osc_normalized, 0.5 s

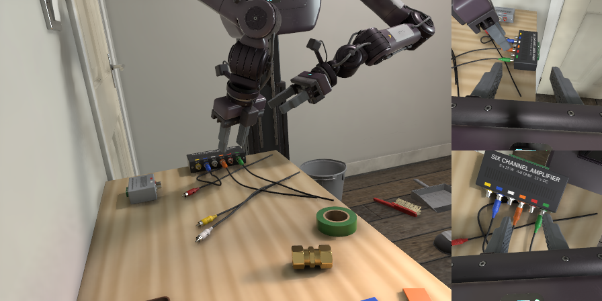R 392 -240 71, -39 -17 -91, -40 92 0, 43. L 329 -96 127, 2 -92 -40, -100 -2 -1, 67. Camera 1155 -406 317, -93 18 -32, 23 97 -11

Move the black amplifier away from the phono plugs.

[-0.116, -0.089, 0.030, 0.004, 0.003, 0.551, 0.05, 0.000, 0.038, 0.018, 0.000, 0.000, 0.000, -0.21]
